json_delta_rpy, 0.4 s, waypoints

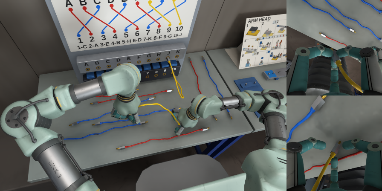R 411 -119 875, 18 17 -97, -90 -36 -23, 42, tips 0 -29 133, 25 14 133, -25 15 133. L 410 129 1058, 0 0 -100, 86 -50 0, 10, tips 0 14 131, 12 -5 131, -10 -5 131. Base. Camera 74 168 1698, 55 -16 -82, -23 -97 3

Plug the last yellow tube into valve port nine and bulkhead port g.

{"right": {"position": {"x": 0.1, "y": 2.1, "z": -0.3}, "rotation": {"roll": 0.1, "pitch": 0.0, "yaw": 0.0}, "grip": 0.23, "thumb": {"thumb_x": 0.0, "thumb_y": 9.0, "thumb_z": 0.0}, "index": {"index_x": -7.5, "index_y": -4.0, "index_z": 0.0}, "middle": {"middle_x": 7.0, "middle_y": -4.0, "middle_z": 0.0}}, "left": {"position": {"x": 0.0, "y": -0.2, "z": 0.1}, "grip": 0.00, "thumb": {"thumb_x": 0.0, "thumb_y": -6.5, "thumb_z": -3.5}, "index": {"index_x": -12.2, "index_y": 7.5, "index_z": -11.0}, "middle": {"middle_x": 9.1, "middle_y": 6.0, "middle_z": -6.0}}}
